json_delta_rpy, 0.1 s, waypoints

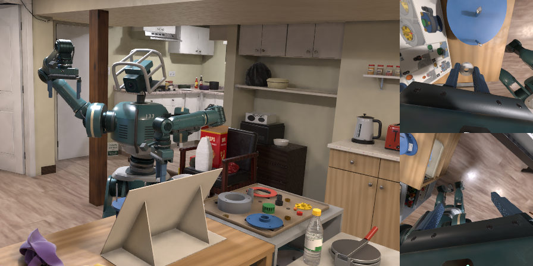R 297 -292 467, 0 0 -100, 0 -100 0, 110. L 530 160 189, 0 0 -100, -86 -50 0, 30. Base. Camera 2045 297 652, -98 1 -18, 0 100 5

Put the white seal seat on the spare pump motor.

{"right": {"position": {"x": 0.2, "y": -0.2, "z": -0.4}}, "left": {"position": {"x": 14.1, "y": -25.8, "z": 10.1}, "rotation": {"roll": -0.1, "pitch": -0.3, "yaw": 0.0}, "grip": 0.22}, "base": {"forward": -0.4, "left": 0.1, "turn_left": 0.0}}
